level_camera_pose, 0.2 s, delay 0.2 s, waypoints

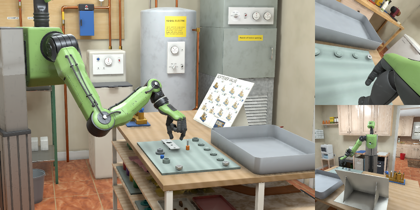R 79 478 1863, 1 100 -4, 88 -3 -47, 16, tips 15 25 125, 15 69 126, 7 43 74, -10 40 66. Base. Camera 1401, 0 18 98, 100 0 0
R520620716501600496588497453016t500500500i500500500m500500500r500500500 B500500500

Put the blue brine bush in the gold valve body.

R512625715501600496588497452015
